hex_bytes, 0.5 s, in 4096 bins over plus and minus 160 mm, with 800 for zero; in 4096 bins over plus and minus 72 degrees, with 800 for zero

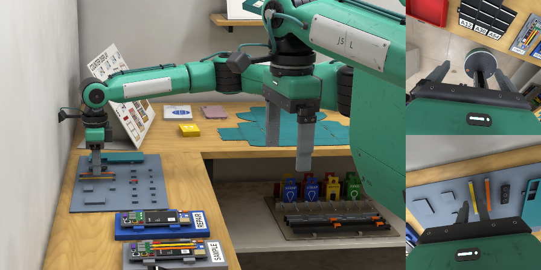R -274 608 1687, 1 100 0, -12 0 99, 22. L 133 317 974, 0 100 0, -28 0 96, 110. Camera 649, 0 29 96, 100 -1 0

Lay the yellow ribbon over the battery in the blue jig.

8028118A0800800800CC3801803800800800800000
